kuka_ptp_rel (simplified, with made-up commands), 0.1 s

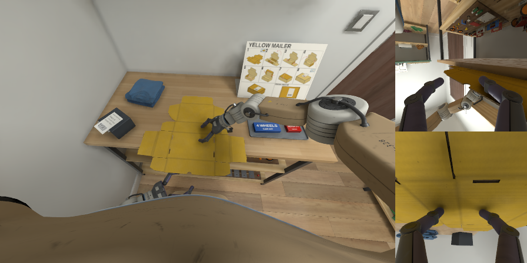R joints 73 7 -112 57 -27 18 -29, 451 15 18, 4 62 -78, -100 6 0, 68, tips 0 -42 146, 0 43 146. L joints -16 33 -53 90 4 28 -82, 215 68 -9, 56 -81 -15, 82 57 -2, 68, tips 0 43 146, 0 -42 147. Torso joints 546. Base. Head 5 57. Camera 85 6 602, 54 5 -84, 8 -100 0

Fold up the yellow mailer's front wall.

R: GRIP(68.7)
L: PTP_REL {A1 0.42, A2 2.59, A3 0.47, A4 5.62, A5 -1.39, A6 -5.78, A7 1.57}
L: GRIP(69.0)
